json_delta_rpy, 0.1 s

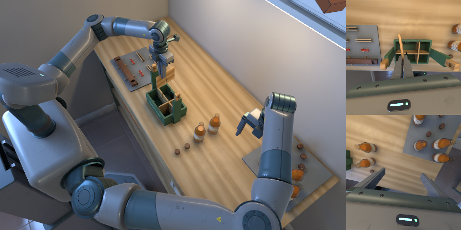R 630 -401 268, 0 0 -100, 0 -100 0, 128. L 610 158 220, 1 0 -100, 4 -100 0, 5. Base. Camera 150 -495 1034, 35 43 -83, 78 -63 0

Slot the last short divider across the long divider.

{"left": {"position": {"x": -7.5, "y": -3.4, "z": -5.9}, "rotation": {"roll": 0.1, "pitch": 0.1, "yaw": -1.6}, "grip": 0.00}}
